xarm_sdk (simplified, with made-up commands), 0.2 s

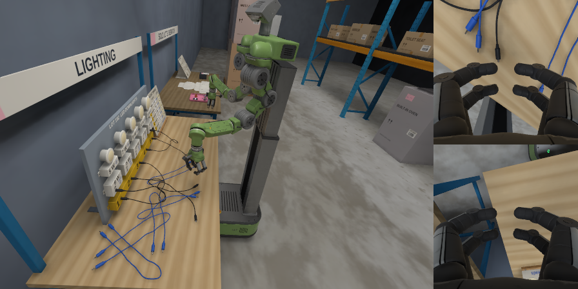R 267 -487 919, 1 1 -100, 18 98 1, 22, tips 18 -19 131, 18 19 131, -18 19 131, -18 -20 131. L 345 368 884, 0 0 -100, 70 -71 0, 22, tips 19 19 131, 18 -19 131, -18 -19 131, -18 19 130. Base. Camera 311 1255 1636, -7 -84 -54, -99 1 10
right.set_servo_cartesian([267.3, -486.8, 918.7, 179.6, 0.3, 169.7])
right.set_gripper_position(151)
right.move_thumb(18.4, -19.2, 130.8)
right.move_index(18.4, 19.2, 130.7)
right.move_middle(-18.4, 18.9, 130.9)
right.move_ring(-18.4, -19.6, 130.7)
left.set_servo_cartesian([345.4, 367.6, 883.6, -180.0, -0.3, 44.5])
left.set_gripper_position(147)
left.move_thumb(18.6, 18.8, 130.8)
left.move_index(18.4, -19.0, 130.6)
left.move_middle(-18.4, -18.7, 130.6)
left.move_ring(-18.4, 18.8, 130.4)
base.move(0.0, 0.0, 0.0)

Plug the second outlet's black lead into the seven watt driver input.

right.set_servo_cartesian([269.5, -485.4, 918.9, 179.7, 0.2, 169.7])
right.move_thumb(18.4, -19.5, 130.6)
right.move_index(18.4, 19.4, 130.7)
right.move_middle(-18.4, 19.5, 130.8)
right.move_ring(-18.4, -19.5, 130.9)
left.set_servo_cartesian([347.4, 369.0, 882.2, -179.9, -0.1, 44.5])
left.move_index(18.4, -19.3, 130.7)
left.move_middle(-18.4, -18.7, 130.3)
left.move_ring(-18.4, 19.1, 130.5)
base.move(-2.7, -2.6, 0.0)
